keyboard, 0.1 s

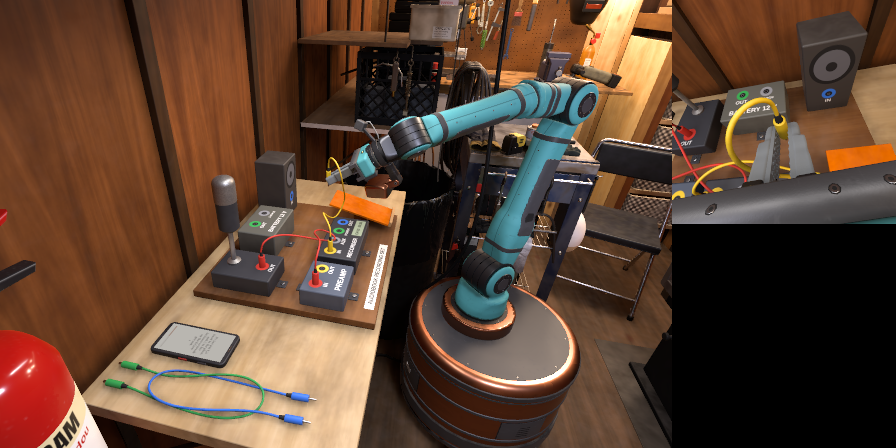R -3 404 925, -83 54 13, 16 -1 99, 11. Camera 596, 1 51 86, 100 -2 0

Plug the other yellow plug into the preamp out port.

> a2 r1 s29 x11
